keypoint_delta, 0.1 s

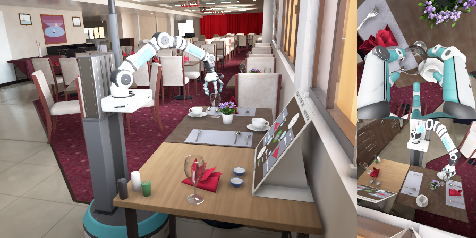R 245 454 2106, 15 98 9, -98 14 11, 85, tips 0 -50 147, 49 -16 147, 30 41 147, -30 41 147, -49 -16 147. Base. Camera 659, -1 30 95, 100 4 0

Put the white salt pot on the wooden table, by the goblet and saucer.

R486452479478504494520496502t500511500i489504500m493490500r507490500l512503500 B500500500
